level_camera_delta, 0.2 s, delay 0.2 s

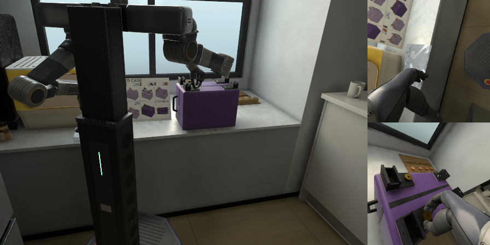R 86 430 1511, 0 100 1, 67 -1 74, 20, tips 9 29 124, 24 63 125, 6 65 125, -10 42 57, -22 42 51. L -485 580 1150, -38 86 -34, -23 -44 -87, 96, tips 15 12 123, 21 -106 124, 4 -106 125, -13 -107 122, -28 -104 102. Base. Camera 1392, 1 41 91, 100 -3 0

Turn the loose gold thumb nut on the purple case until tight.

R501498500500501500519t503489500i500511500m500510500r500499503l501499503 L500500500500500500500 B500500500
